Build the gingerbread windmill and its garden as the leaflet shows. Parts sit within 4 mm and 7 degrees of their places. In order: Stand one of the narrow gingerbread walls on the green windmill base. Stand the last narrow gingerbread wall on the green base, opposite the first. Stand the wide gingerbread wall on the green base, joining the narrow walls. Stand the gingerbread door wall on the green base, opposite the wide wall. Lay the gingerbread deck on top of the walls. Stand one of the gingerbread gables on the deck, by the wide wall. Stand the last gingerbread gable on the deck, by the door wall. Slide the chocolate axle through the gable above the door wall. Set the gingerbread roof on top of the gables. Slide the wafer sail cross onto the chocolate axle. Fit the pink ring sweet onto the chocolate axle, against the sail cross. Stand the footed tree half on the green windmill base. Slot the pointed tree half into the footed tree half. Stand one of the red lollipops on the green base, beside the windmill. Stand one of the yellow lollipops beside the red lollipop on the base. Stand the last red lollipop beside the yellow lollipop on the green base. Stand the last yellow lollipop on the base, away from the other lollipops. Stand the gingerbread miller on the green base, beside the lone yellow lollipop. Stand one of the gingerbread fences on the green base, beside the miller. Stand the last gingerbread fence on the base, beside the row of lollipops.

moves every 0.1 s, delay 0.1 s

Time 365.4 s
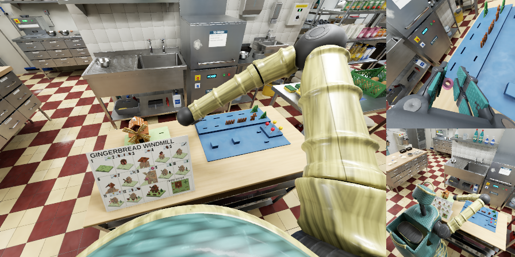C544 R508634413531561573543560432024e588528361 E492545

R466491488500514512500
R466493486500513512500e480510508
R466494484500513513500
R467495483500513513500
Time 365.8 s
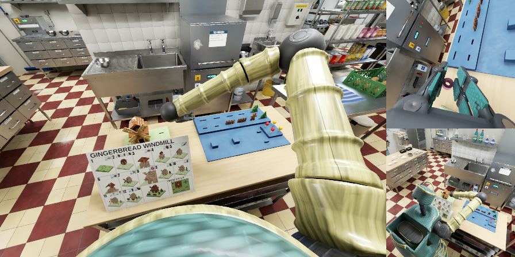C544 R493630407534567566516565426024e578531365 E492545

R467496483500513512500
R467498481500514512500
R468499480500514512500
R469500480500513512500
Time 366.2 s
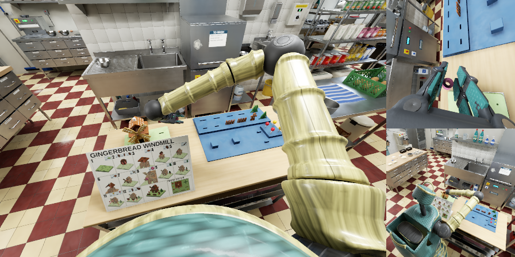C544 R478628399534573559487566426024e568535368 E492545

R469502480500513512500
R469503479500513512500e482517506
R469505479500513512500e480517505
R469506480500514513500e480515504
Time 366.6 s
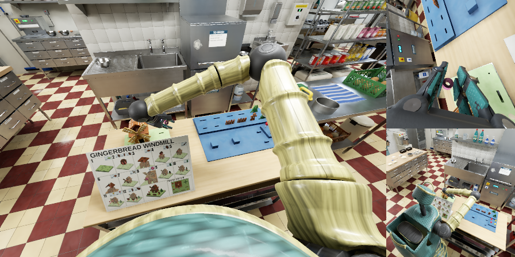C544 R464629390532579552461561431024e559541370 E492545

R469506480500514513500e480516504
R469507480500513512500e481518504
R468510481500513512500e479518503
R467511482500513513500
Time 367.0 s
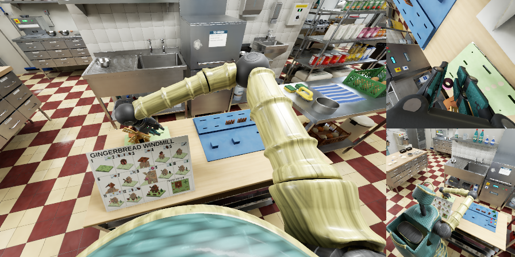C544 R450632381527585546436551442024e549548372 E492545

R467511484500513513500
R467511485500513512500
R467512487500513512500
R468512489500512512500
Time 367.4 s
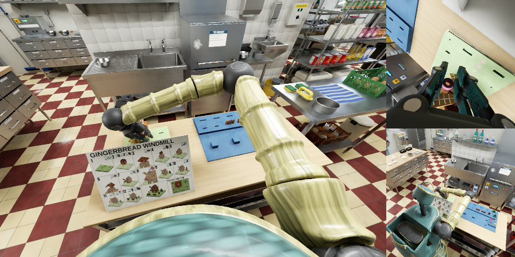C544 R436637375520589541418538458024e539556372 E492545

R474510492500510510500
R481508494500508508500
R490504497
hold
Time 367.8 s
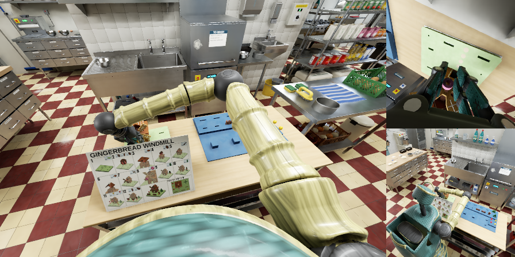C544 R425642371514591539408526471024e532563372 E492545

hold
R500500500
hold
hold
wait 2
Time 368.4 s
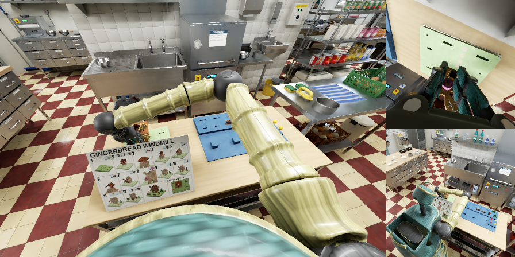C544 R425642371514591539408526471024e532563372 E492545

R500500500
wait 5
R499500502498501500500
R498500505497502500500
R498501506500500500500e499503500
